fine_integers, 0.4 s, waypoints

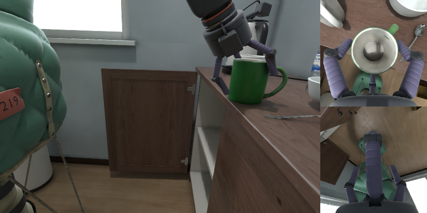R 394 -253 1045, 0 0 -100, 0 -100 0, 102. L 628 112 854, 58 19 -79, 64 -71 30, 102. Camera 444 -308 931, -4 94 -35, 100 5 3
39448,-25263,104503,-31414,2,33,10193,62848,11166,85410,26645,11704,9918,10200

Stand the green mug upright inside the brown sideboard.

39447,-25269,104499,-31419,2,23,10197,62932,11202,85310,26654,11701,9920,6197
